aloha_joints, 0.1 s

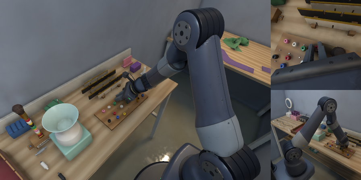R joints 29 51 99 -94 -33 -131, 554 -134 29, 61 28 -74, 42 -91 0, 15. Torso joints 512. Base. Camera 225 267 659, 33 -59 -73, -82 -56 8
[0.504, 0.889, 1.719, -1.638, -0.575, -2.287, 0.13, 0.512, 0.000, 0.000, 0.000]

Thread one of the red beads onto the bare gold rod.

[0.502, 0.839, 1.721, -1.723, -0.588, -2.201, 0.08, 0.512, 0.000, 0.000, 0.000]
